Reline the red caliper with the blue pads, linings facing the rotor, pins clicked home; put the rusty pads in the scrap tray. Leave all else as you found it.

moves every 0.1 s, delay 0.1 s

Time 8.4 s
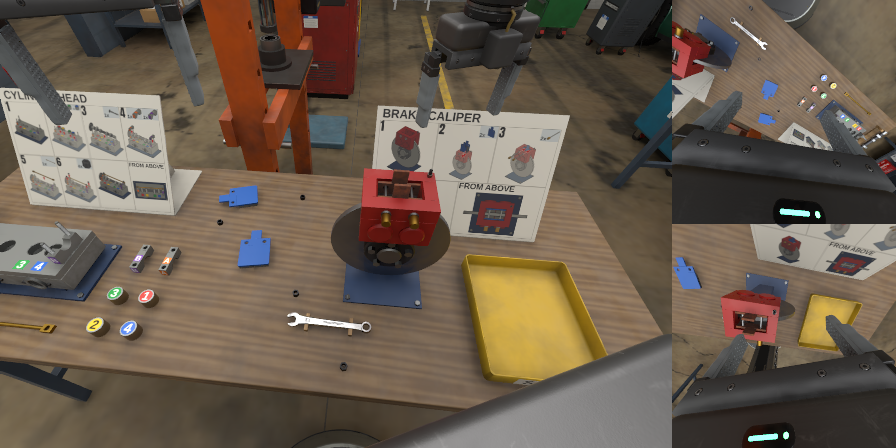C549 R542563356500600500596500529110e589487313 L447540320500600500404500471110e425466251

hold
B501500495
B503500484
B507500468
R502501501 L502500501 B510500453
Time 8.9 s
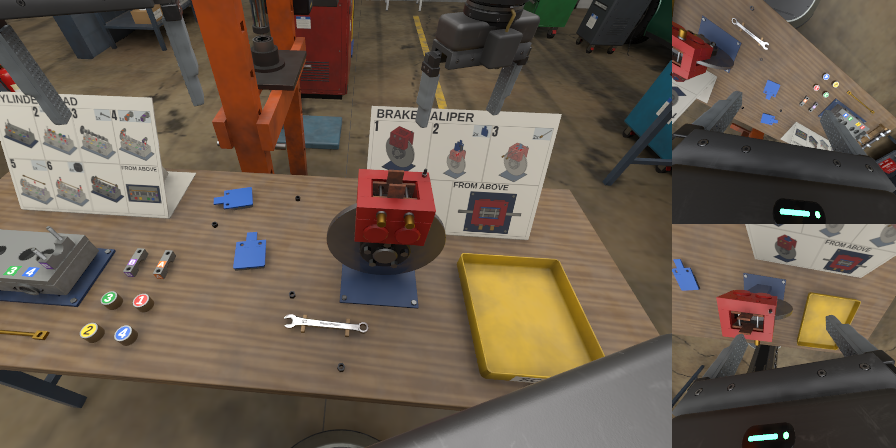C549 R542563356500600500596500529110e588487314 L447540320500600500404500471110e425466250

R503501501 B512499441
L503500502 B514499434
B514499431
B514499433
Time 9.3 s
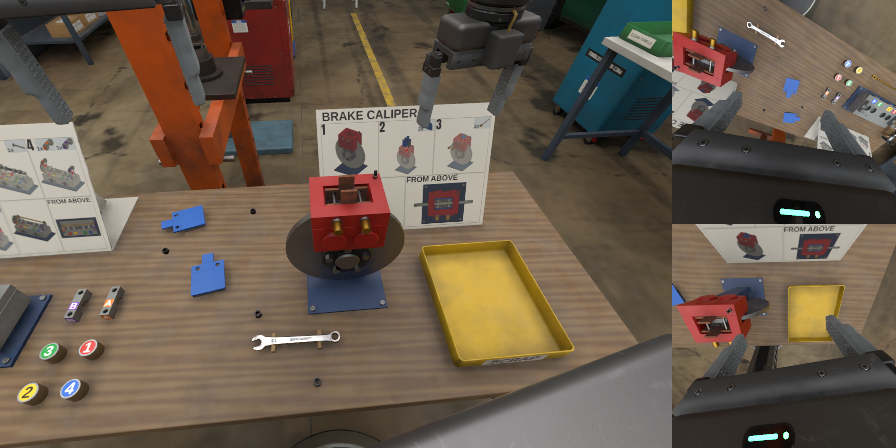C549 R542563356500600500596500529110e587487314 L447540321500600500404500471110e424466248

R500499499 B513499437
B511499447
B508500460
R499499499 B506500474
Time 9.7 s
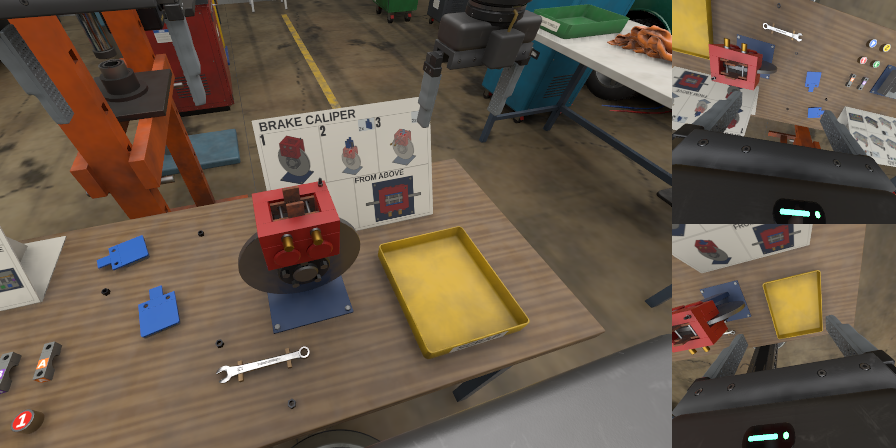C549 R542563356500600500596500529110e588487314 L448540321500600500404500471110e425466249

R498499499 L498500498
R496499499 L497500498
hold
hold
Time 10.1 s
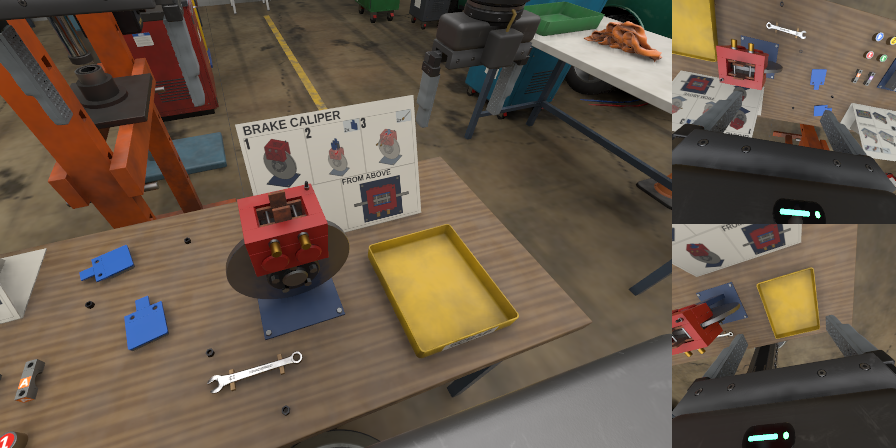C549 R542563356500600500596500529110e589487313 L447540320500600500404500471110e425466251

hold
hold
L500500500
hold
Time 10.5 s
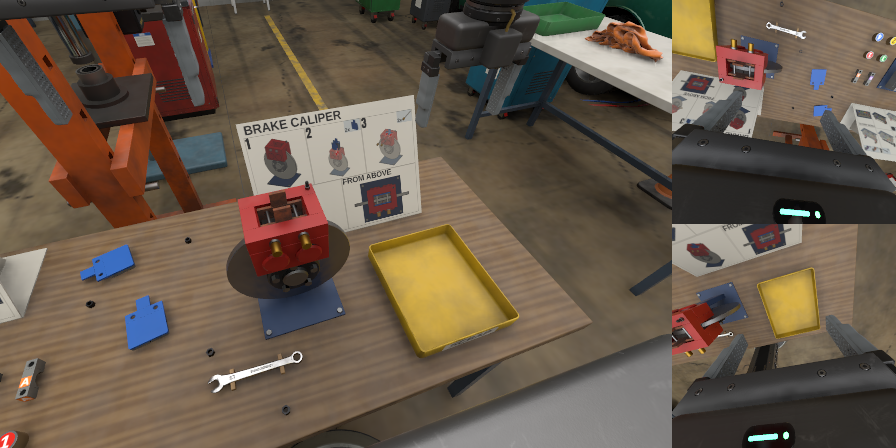C549 R542563356500600500596500529110e589487313 L447540320500600500404500471110e425466251

hold
hold
hold
L507507500500485500460
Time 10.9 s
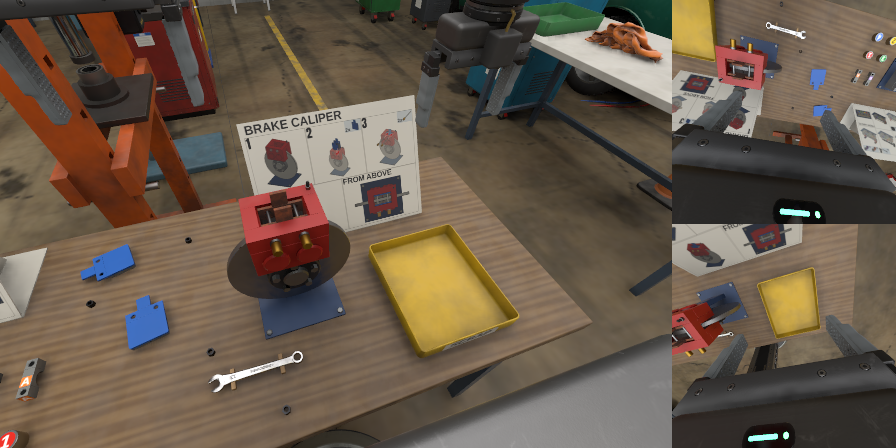C549 R542563356500600500596500529110e589487313 L447540320500600500404500471110e425466251

L513514500500469500460
L519520500500456500460e488511523
L521522500500450500460e483517532
L522523500500447500460e485519533
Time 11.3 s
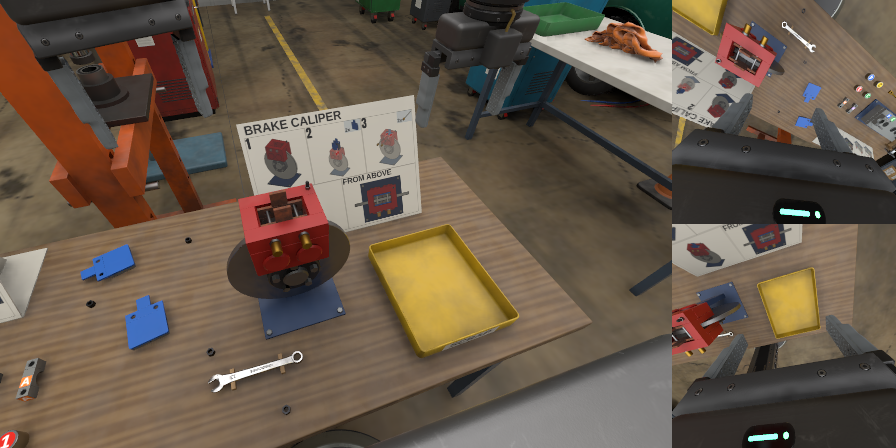C549 R542563356500600500596500529110e589487314 L453546320500600500426500432076e423468256

L522523500500446500460
L522523499500446500469
L522523499500447500500
L523523499500447500500
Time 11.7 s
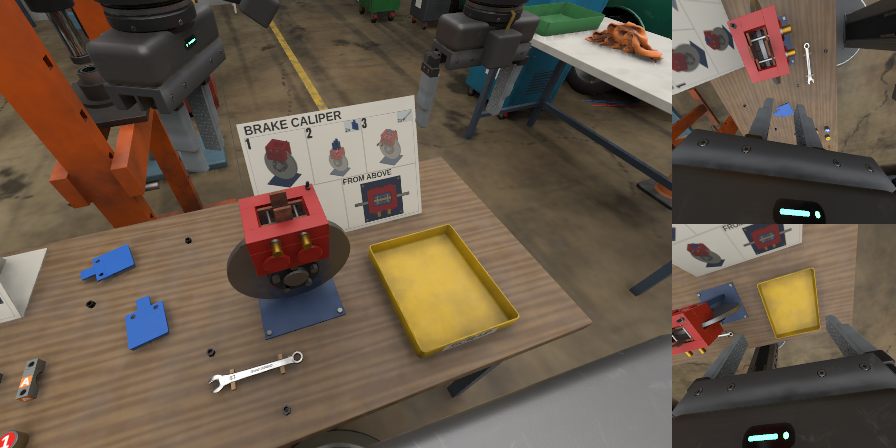C549 R542563356500600500596500529110e589487313 L462556320500600500493500400028e419475268

L522523500500447500500
L522523500500447500500
L522523499500447500500e509517520
L523523499501447500500e512516518
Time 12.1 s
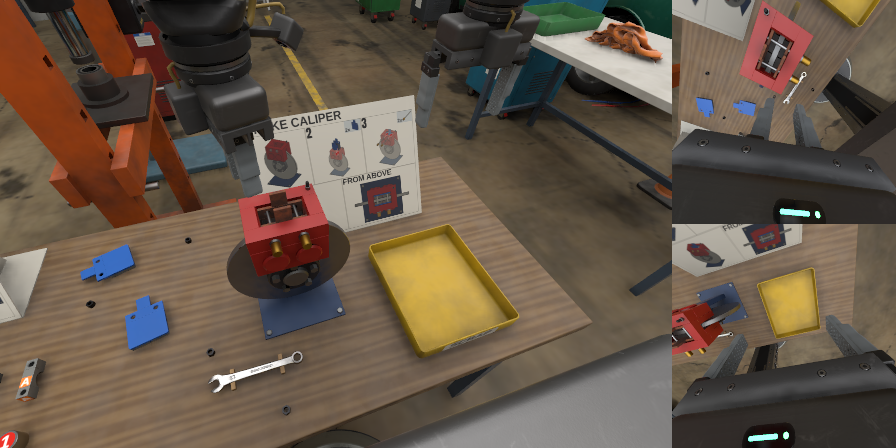C549 R542563356500600500596500529110e589487313 L471565320500600499563500422028e421483279

L523523499501447500500e512518520
L523524500500446500500e512521522
L521523500500448500500
L519521500500454500500
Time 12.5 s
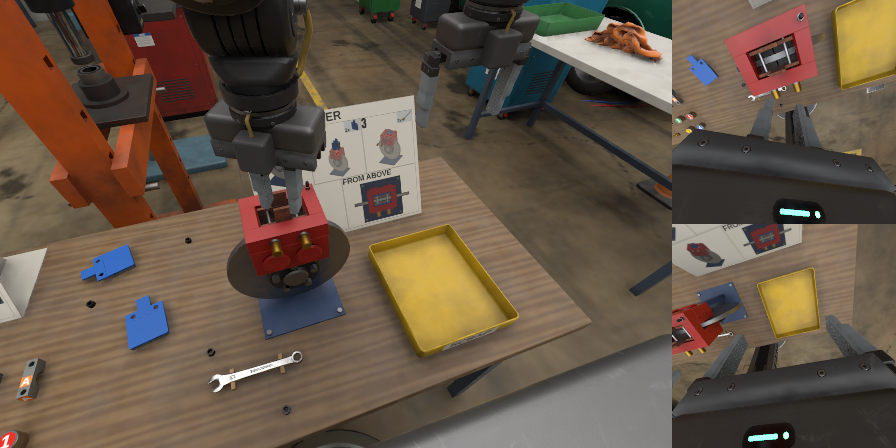C549 R542563356500600500596500529110e589487314 L480575320500600500599500485028e426491287

L515516500501462500500
L510509499501476500500
L504504499500489500500
hold
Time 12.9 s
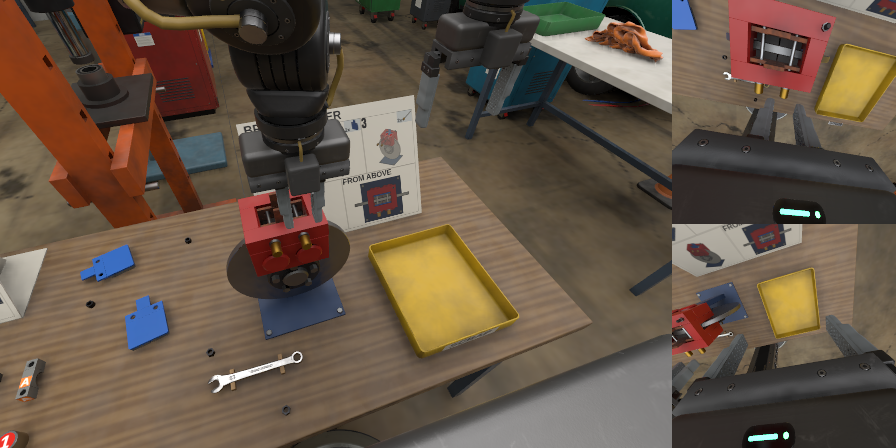C549 R542563356500600500596500529110e589487313 L485580320500600500596500529028e430497293

hold
hold
L499515500500499499500
L499529500
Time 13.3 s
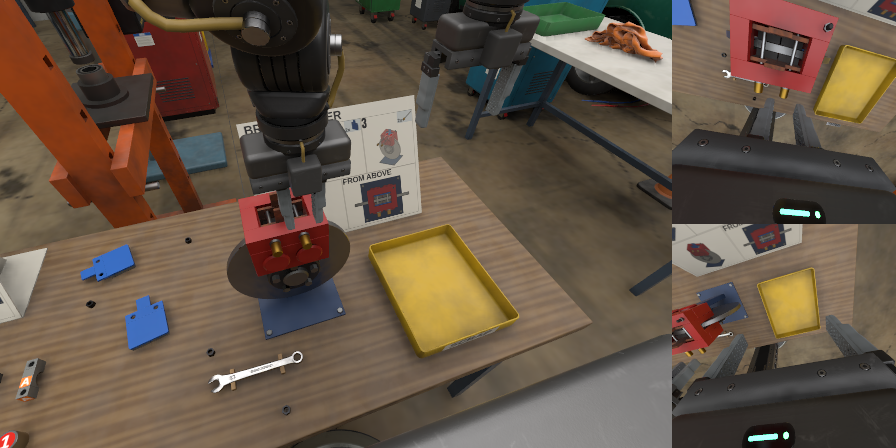C549 R542563356500600500596500529110e589487313 L485581320500600500595500531028e430498293

L499536501
L499531501501500500500
L500520500
L500509499
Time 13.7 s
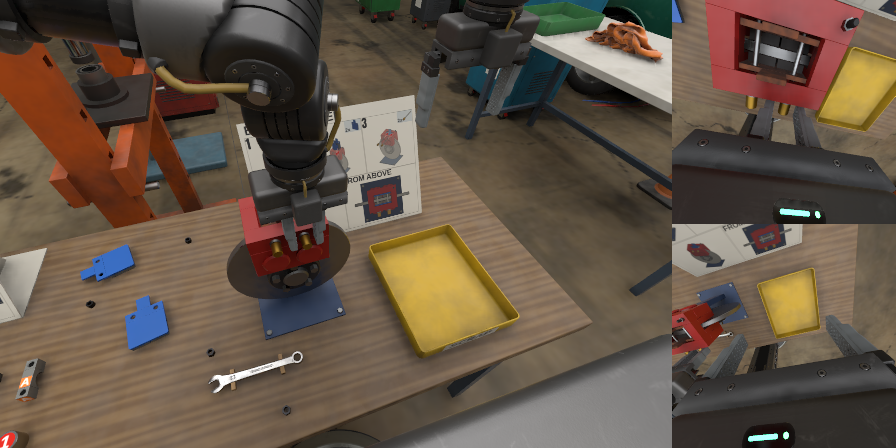C549 R542563356500600500596500529110e589487313 L485593320500600500595500532028e429506298

L500502499
hold
L500500500500500500472
hold
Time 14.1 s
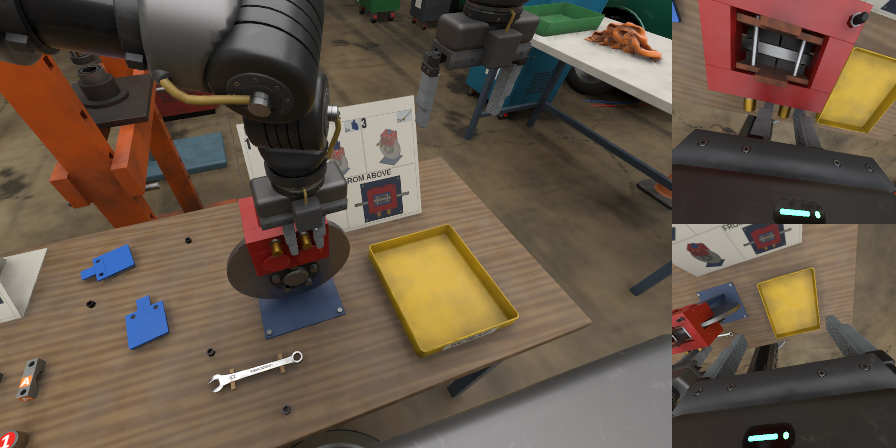C549 R542563356500600500596500529110e589487313 L485595320500600501595499532028e429507300

L500500500
hold
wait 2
L500500498
L503500488
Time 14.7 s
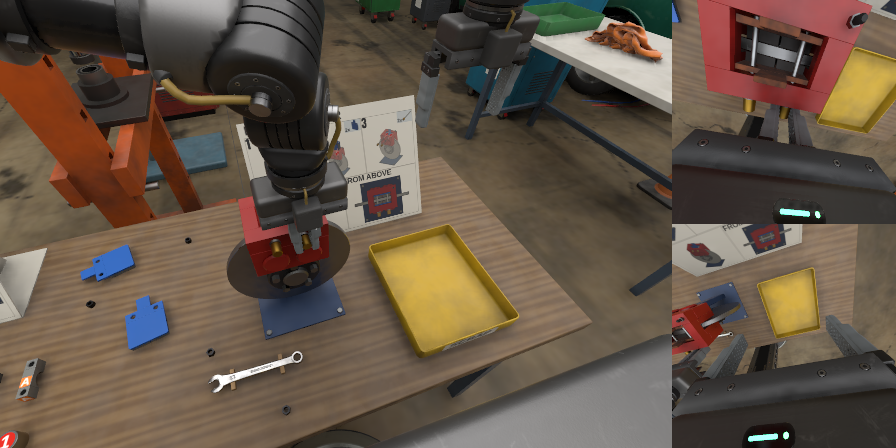C549 R542563356500600500596500529110e589487313 L485595320500600501595500532014e429507299

L507500477
L511499467e504496498
L512499464e506496498
L512499465e506497498
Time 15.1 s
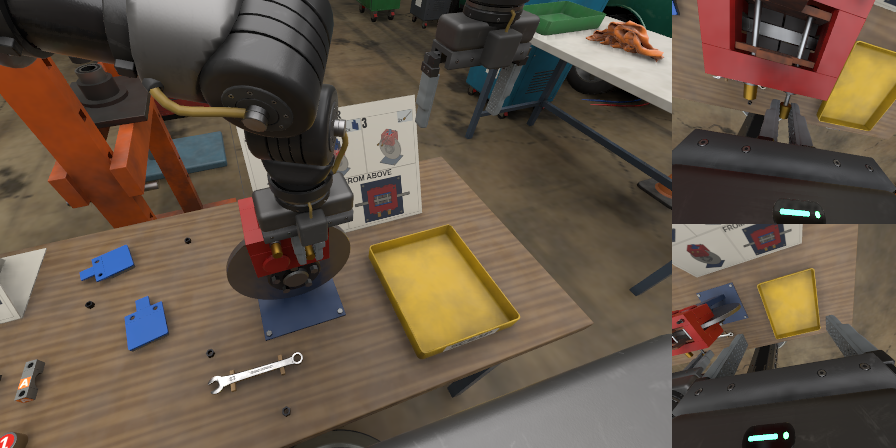C549 R542563356500600500596500529110e589487312 L487595314500600502595499532014e430506298

L510499469
L507499478
L503499491499500500514
L501500498
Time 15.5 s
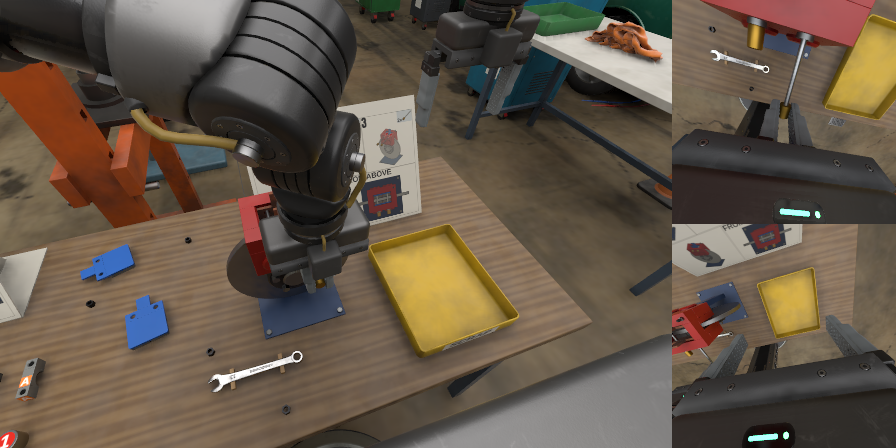C549 R542562356500600500596500529110e589487314 L491595303500600501595500532014e432505299

hold
hold
L499498499
L498487501
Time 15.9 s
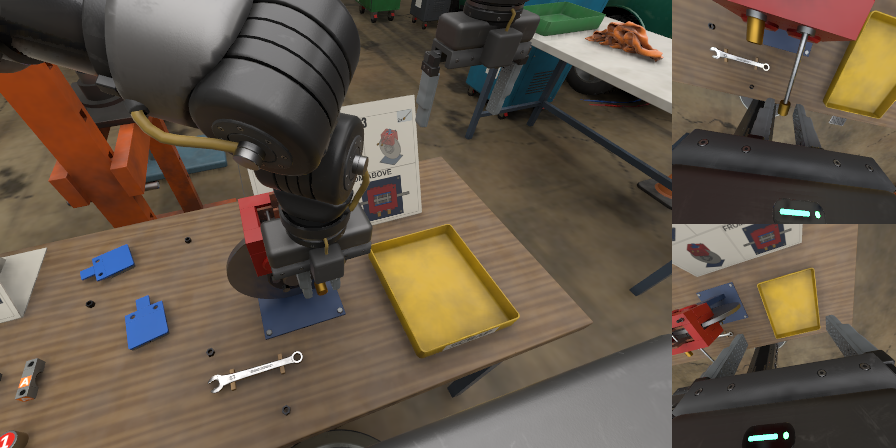C549 R542563356500600500596500529110e589487313 L491595303500600500595500532028e432505298

L494476505
L482476516
L469485526
L462499531
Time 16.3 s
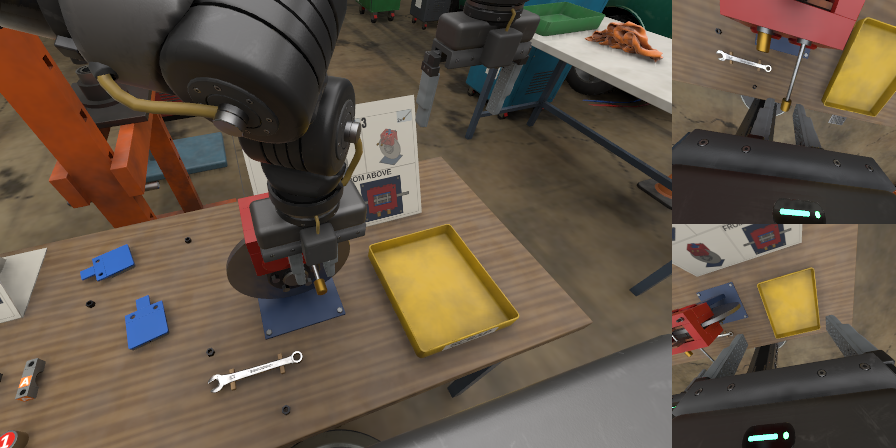C549 R542563356500600500596500529110e589487313 L489589304500600500595500532028e428501296

L465511529
L478520518
L491522508
L499516501
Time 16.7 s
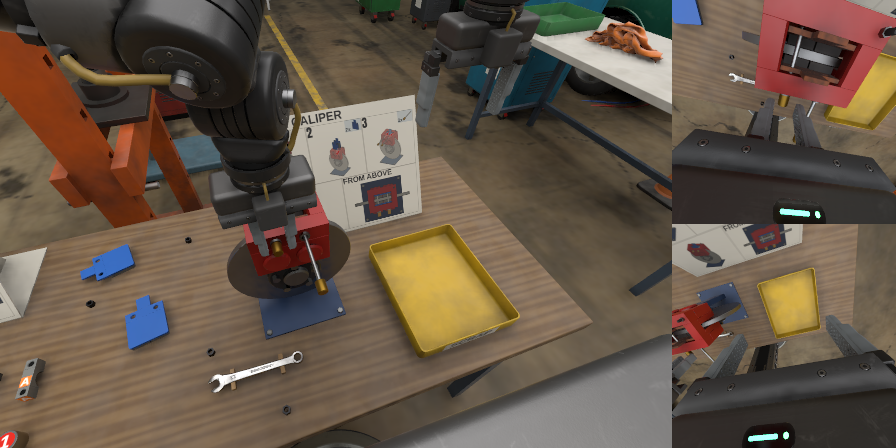C549 R542563356500600500596500529110e589487313 L475591316501600500595500532028e419504296

L501507499
hold
hold
L499500500
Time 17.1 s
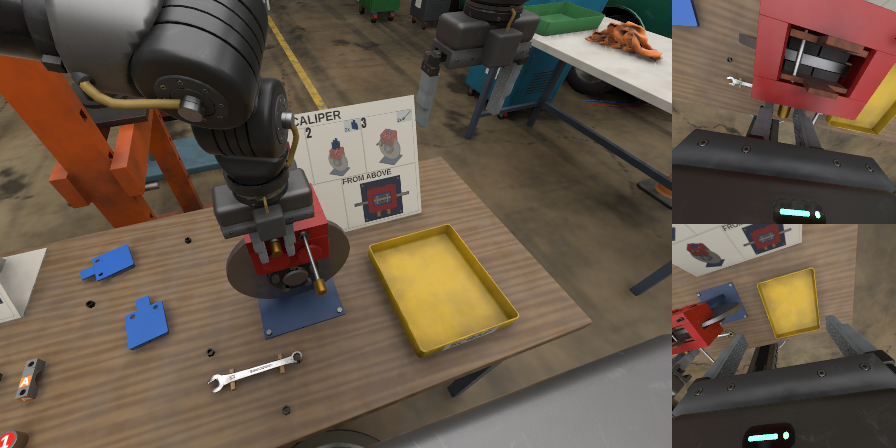C549 R542563356500600500596500529110e589487313 L475595317500600500595500532028e418507298

L500500500500500500472
hold
hold
hold
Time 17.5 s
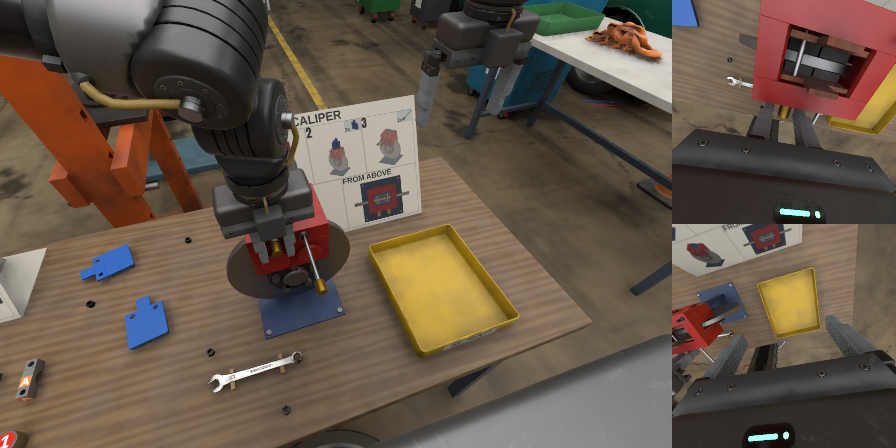C549 R542563356500600500596500529110e589487313 L475595317500600500595500532027e418507298

hold
hold
L501500494e501496498
L505500483
L509500472
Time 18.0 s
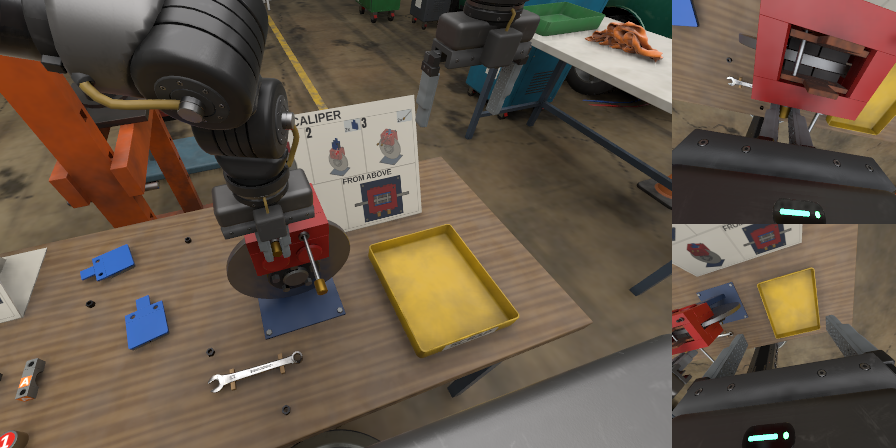C549 R542563356500600500596500529110e589487313 L475595316500600500595500532014e418507298

L512499465
L512499464
L511499466
L509499473
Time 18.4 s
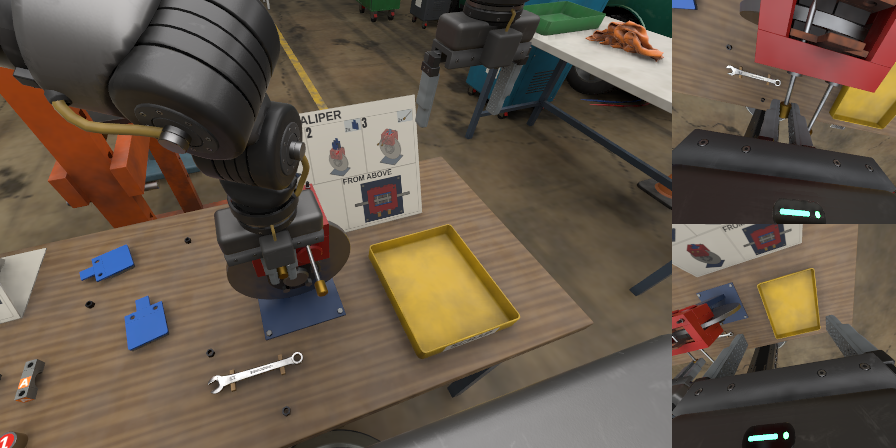C549 R542563356500600500596500529110e589487313 L478595306500600501595500533014e420505297

L505499485
L501500495500500500516
hold
hold
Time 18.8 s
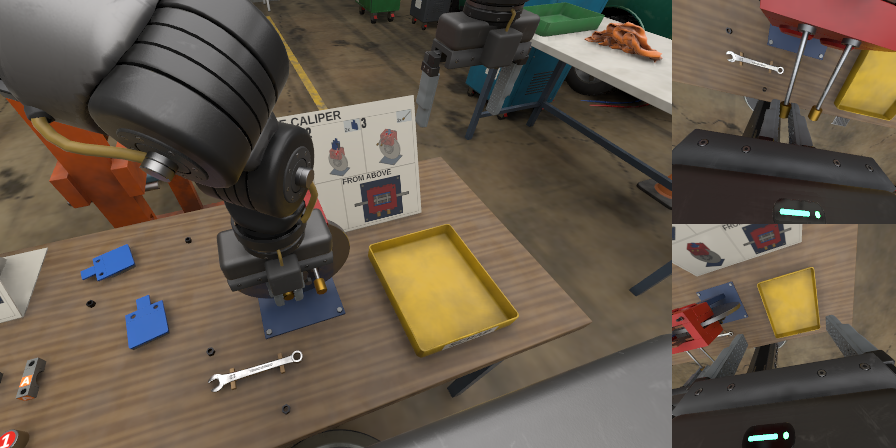C549 R542563356500600500596500529110e589487314 L481595299500600500595500532014e422505298

hold
hold
hold
L500500500
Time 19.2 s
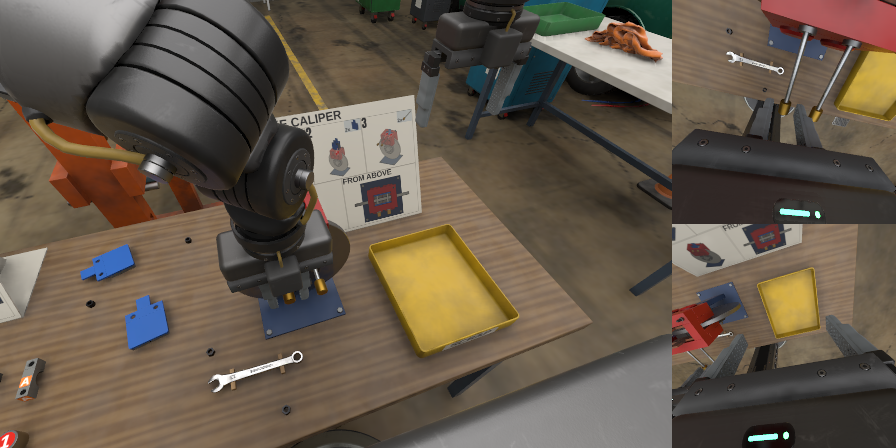C549 R542563356500600500596500529110e589487313 L480595299500600500595500533030e422505298

hold
hold
R488502495500484500495 L500487500
R476505490500466500500 L499475500
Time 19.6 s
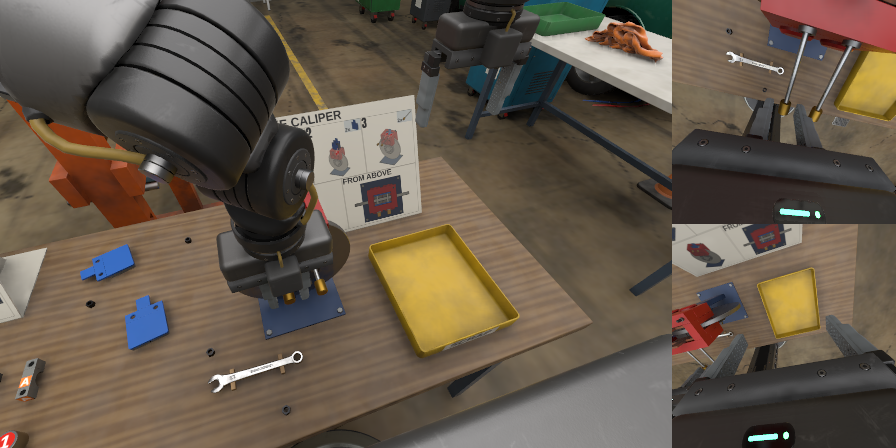C549 R542563356500600500596500529110e589487313 L481595299500600500595500533030e422505297

R466507485500453500500e480494503 L492467501
R461507483500448500495e476493502 L482469502
R459507483500445500500e476499508 L466484505
R459508484500444500495e476502510 L451502508
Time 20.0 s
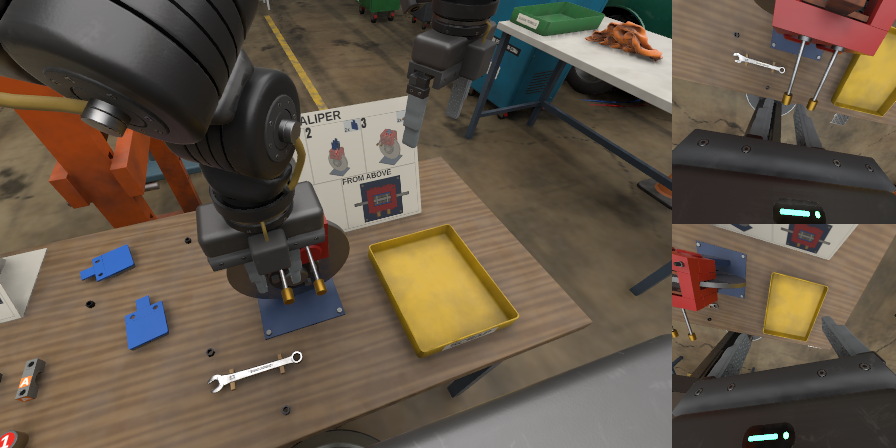C549 R530565351500600500565500576100e581485314 L477584300500600501595500532030e417498292

R460509485500445500500e474499508 L441515510
R460508485500445500495e471496503 L439519510
R459508483500445500500e468495501 L438520509e450512483
R460507482500445501495e467495500 L438519509e455506477
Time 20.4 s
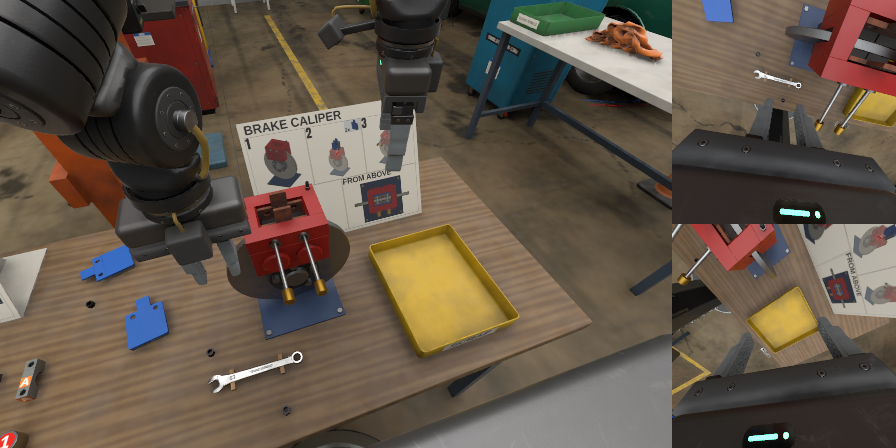C549 R514569344501600500492500600090e571485317 L456587303501600500595499532030e397502288

R461507483499445501500e466496499 L439518509e457508477
R462508484499445500495e465497498 L440518509e458515479
R461509484500445500500e464498496 L439519510e459520479
R460508484500445501495e464498494 L438519511e462520478
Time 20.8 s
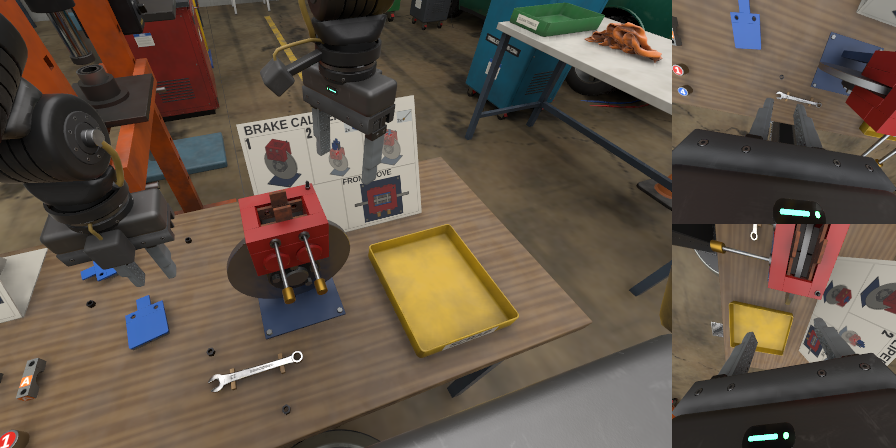C549 R500571339500600500431500572080e556483317 L434594307501600500595499532030e379507280

R460508484500445501500e464498493 L440519509e466520478
R462510484500447500495e463500493 L442518509e471518479
R471519487500459500500e469506498 L450515508
R481527492500472501495e477511505 L461511507500500501500
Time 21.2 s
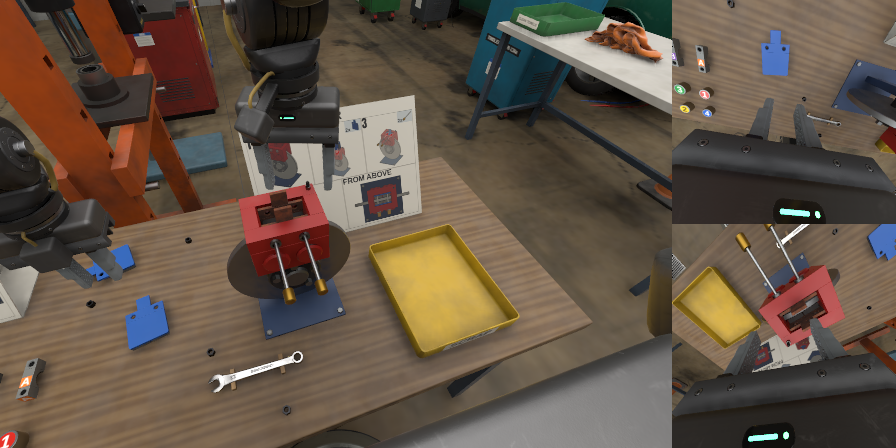C549 R482576331501600500400501494070e541483314 L407603311501600500595499532030e365515271

R491530497500485501500 L478506504
R498527500500494501495
R501517500
R501506499500501500495
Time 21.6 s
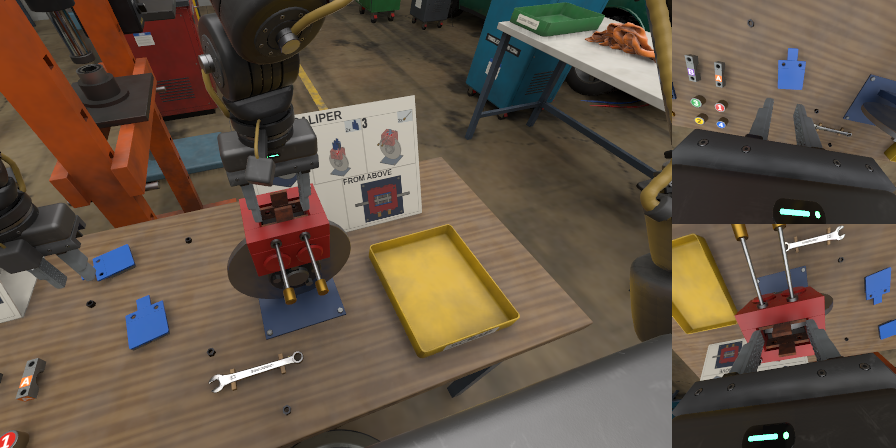C549 R476587329500600500406500467060e533487317 L396606313500600500595500532030e360518267

hold
R500499499500500500495
hold
R501500501500500501495
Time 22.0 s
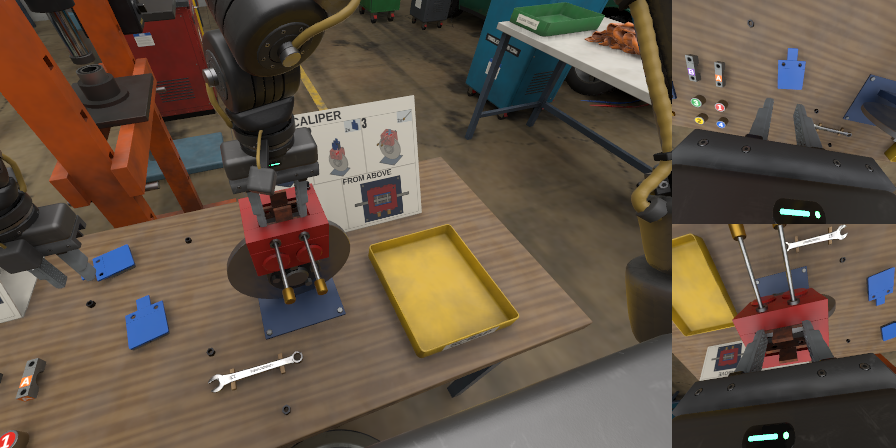C549 R476588329500600500405500468050e533488318 L396606313500600500595500532030e360518267

hold
R500500500500500500495 L500500500
hold
R499500499500500500495
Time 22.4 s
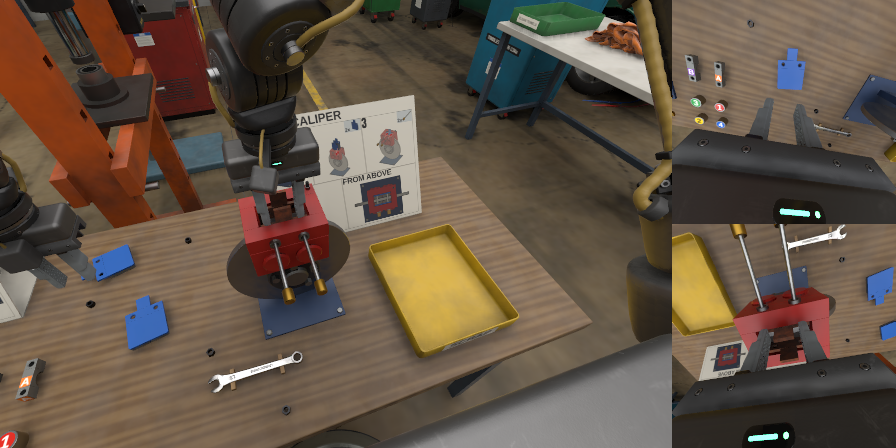C549 R476588329500600500405500468040e533488318 L396606313500600500595500532030e360518267

hold
R501500500500500500495
hold
R500500500500500500495
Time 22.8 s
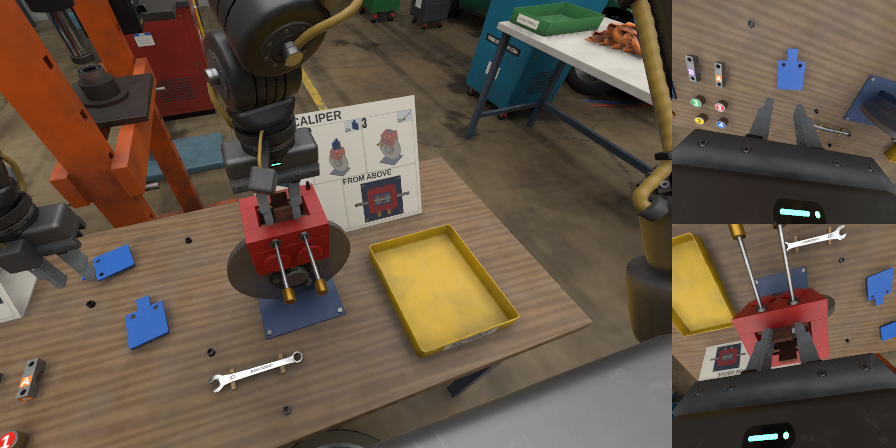C549 R476588329500600500405500468030e533488318 L396606313500600500595500532030e360518267

hold
R500499500500500500495
hold
hold
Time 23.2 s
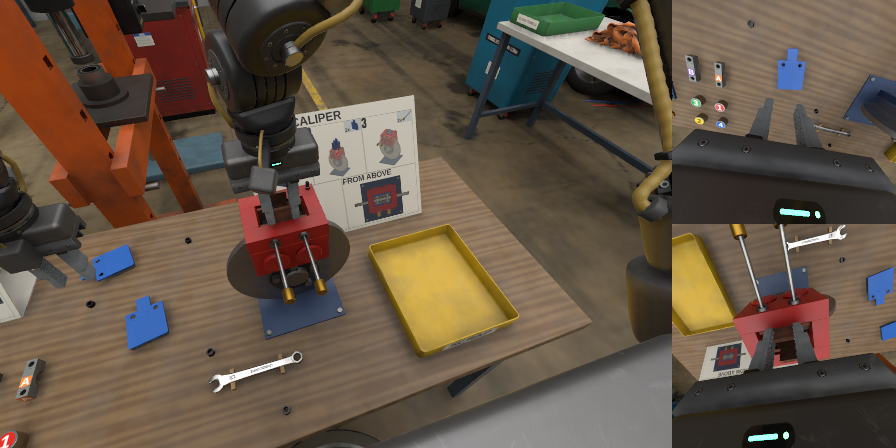C549 R476588329500600500405500468026e533488318 L396606313500600500595500532030e360518267

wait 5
R499481500
R499463500
R500446499e511474474
R501440499500501500500e512473470
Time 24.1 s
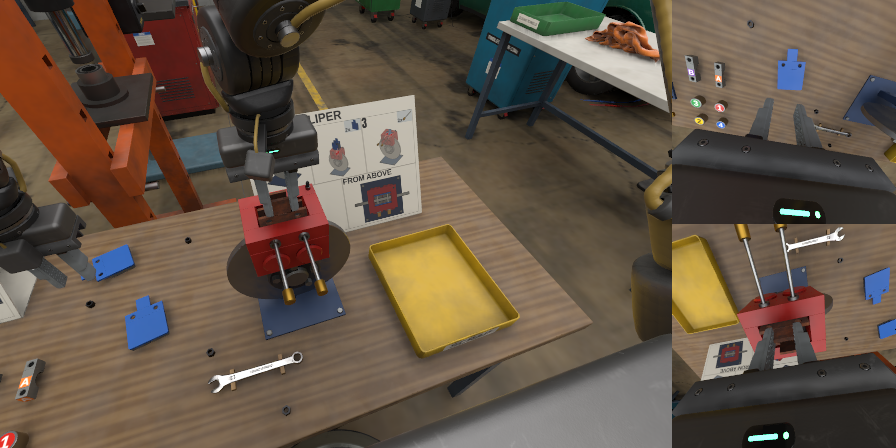C549 R476584329500600499405500468026e535485315 L396606313500600500595500532030e360518267

R507439501499506500500e514475472
R517446504497513499500
R536462510493526499500
R552483513490538500500
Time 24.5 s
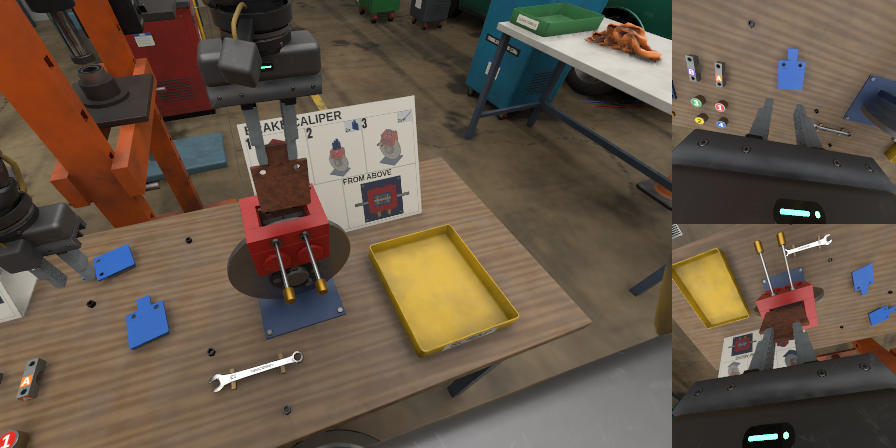C549 R479559330501600498403500476026e541476305 L396606313500600500595500532030e361518267

R558509515488542501500
R555530514489539502500e563527534
R549544513490536502500e563536534
R544547512491534503500e562540529
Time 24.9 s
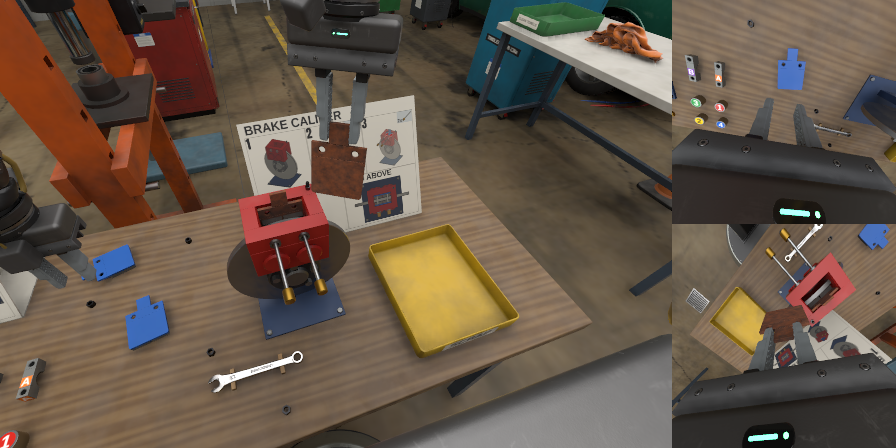C549 R500560335494599484404499529026e563481314 L396606313500600500595500532030e360518267

R540550511492532504500e561544524
R538552510493530505500
R536555510494527505500e556555517
R532556510495525505500
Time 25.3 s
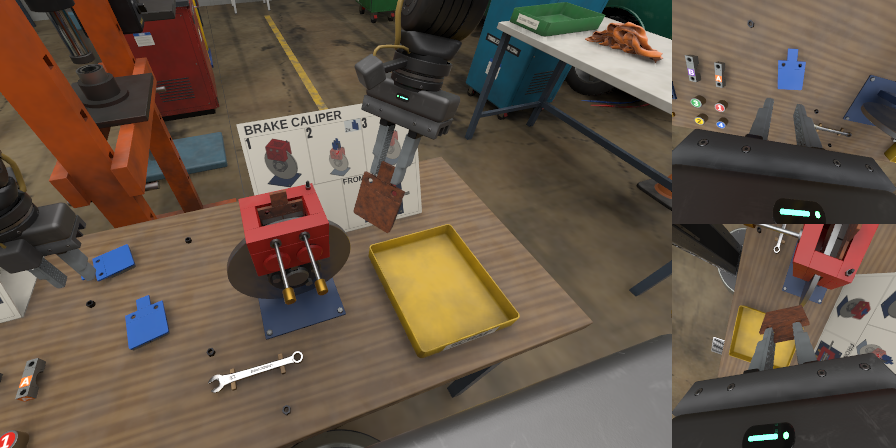C549 R517580340480596479427500569026e588498324 L396606313500600500595500532030e360518267

R528559509496523505500e546561509
R525560508497520505500
R523560508498518505500
R521556507498516504500
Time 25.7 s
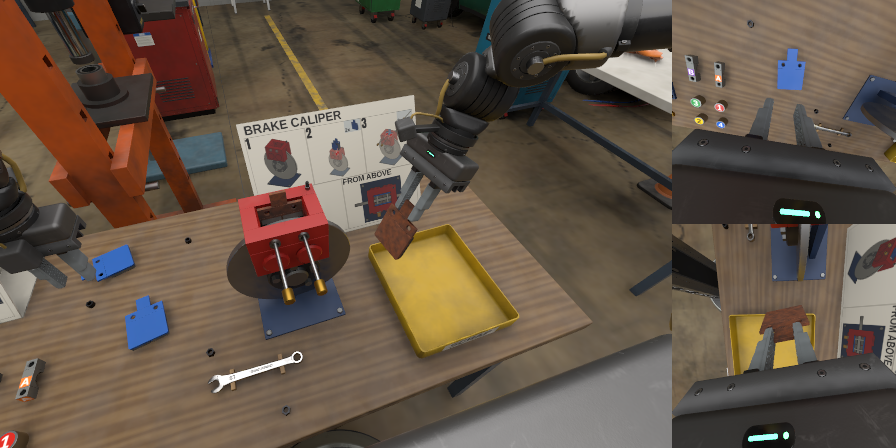C549 R527601343468593482450500587026e607522328 L396606313500600500595500532030e360518267

R514549504499511503500e516542499
R508544502500506501500
R505538502501502499500
R508533503502500496500
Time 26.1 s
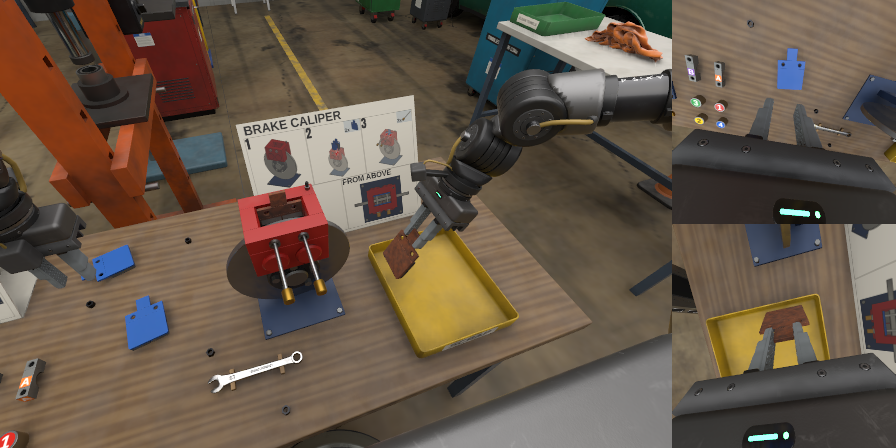C549 R535626346460591487469500595026e614540328 L396606313500600500595500532030e360518267

R519528507503499490500
R529526510505500484500e490507508
R533531510507500480500
R528536509508500479500e477514516
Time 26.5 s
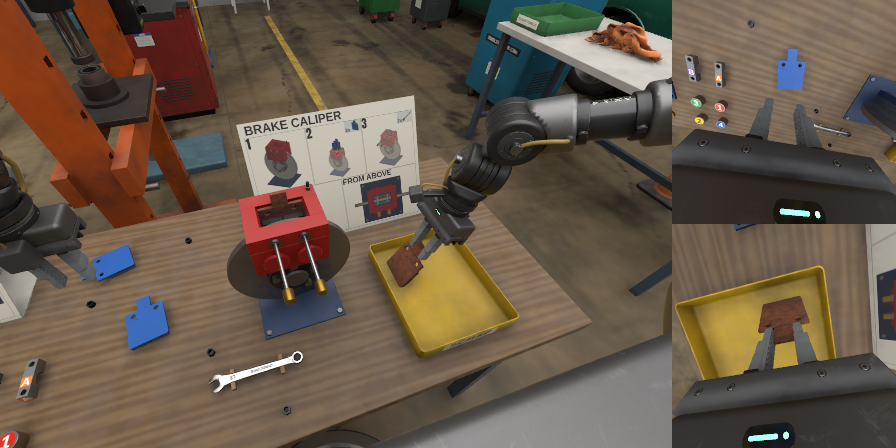C549 R542638349471595491469500595026e612544331 L396606313500600500595500532030e360518267

R520533507506500481500e475517517
R512526505505500485500
R506517501503500491500
R503509500502500495514
